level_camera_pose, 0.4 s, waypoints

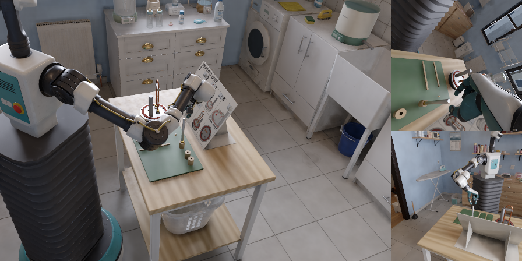R 37 1009 1277, 12 97 23, -89 0 46, 14, tips 15 26 125, 15 67 126, 6 44 75, -10 40 66, -21 39 60. Base. Camera 1233, 6 65 76, 100 -9 0
R509752569512597523411500546014t500500500i500500500m500500500r500500500l500500500 B500500500

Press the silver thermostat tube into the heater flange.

R510753569512597523411500546014i500500499 B500500501
